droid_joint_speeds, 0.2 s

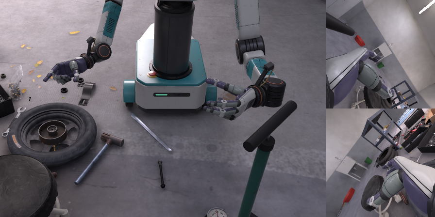R joints -27 3 15 108 65 40 57, 300 -429 369, 99 -13 -2, -14 -98 -13, 65, tips 15 -10 122, 16 103 119, 6 36 87, -9 32 78, -19 32 71. L joints 39 11 -3 94 104 -57 16, 641 47 577, -17 -97 17, -99 16 -3, 93, tips 15 10 122, 24 -103 119, 6 -105 123, -9 -32 79, -18 -32 71. Torso joints 10. Camera 1444 -140 1216, -76 6 -65, 5 100 4

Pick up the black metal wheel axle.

[0.16, 0.08, -0.22, -0.14, -0.06, -0.27, -0.73, 0.30, 0.000, 0.000, 0.000, 0.000, 0.000, 0.000, 0.000, 0.000, 0.000, 0.000, 0.000, 0.000, 0.000, 0.000, 0.000, -0.01, 0.00, 0.00, -0.02, 0.01, -0.01, -0.02, 0.00, 0.000, 0.000, 0.000, 0.000, 0.000, 0.000, 0.000, 0.000, 0.000, 0.000, 0.000, 0.000, 0.000, 0.000, 0.000, 0.005]
